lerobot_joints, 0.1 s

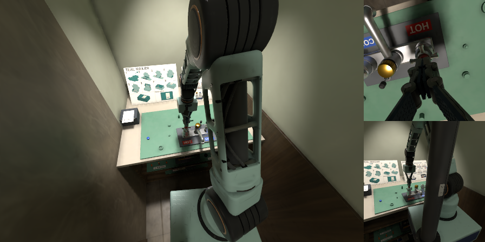R joints -20 24 -13 114 8 43 -5, 463 68 154, 0 0 -100, -12 99 0, 0. Torso joints 398. Base. Camera -2 129 712, 66 -5 -75, -8 -100 0
{"j1.pos": -20.3, "j2.pos": 24.2, "j3.pos": -13.5, "j4.pos": 113.8, "j5.pos": 7.9, "j6.pos": 42.6, "j7.pos": -4.6, "grip.pos": 0, "t1.pos": 398.4, "forward.pos": 0.0, "left.pos": 0.0, "turn_left.pos": 0.0}

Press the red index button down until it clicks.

{"j1.pos": -20.1, "j2.pos": 25.0, "j3.pos": -13.3, "j4.pos": 114.1, "j5.pos": 8.1, "j6.pos": 41.7, "j7.pos": -4.8, "grip.pos": 0, "t1.pos": 398.4, "forward.pos": 0.0, "left.pos": 0.0, "turn_left.pos": 0.0}
